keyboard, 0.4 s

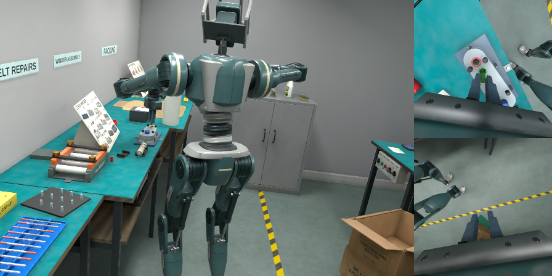R 220 399 1980, 0 100 0, 9 0 100, 22. L -254 547 1962, 0 100 0, 68 0 -73, 12. Base. Camera 644, 4 30 95, 99 -12 0

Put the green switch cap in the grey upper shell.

L> f9 x10
